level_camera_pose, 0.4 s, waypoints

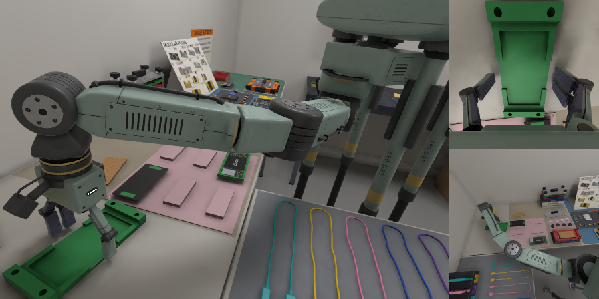R -210 364 321, 0 100 0, -90 0 43, 104. Base. Camera 381, 4 46 89, 100 -9 0
R448591330500600500410500543104 B500500500

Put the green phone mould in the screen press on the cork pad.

R448593330500600500410500544104
